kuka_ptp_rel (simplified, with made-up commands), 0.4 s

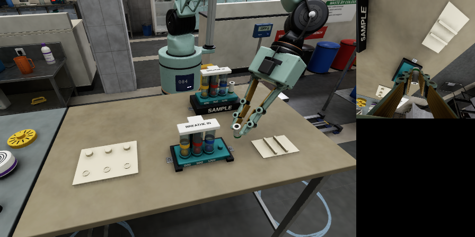R joints -15 38 107 -52 42 -56, 815 22 970, 20 -49 -85, 93 38 1, 22. Torso joints 112. Base. Camera 1230 -269 1369, -77 15 -61, 21 98 -2

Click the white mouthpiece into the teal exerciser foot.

PTP_REL {A1 -1.70, A2 3.76, A3 3.84, A4 -17.77, A5 7.21, A6 18.40}
GRIP(14.7)
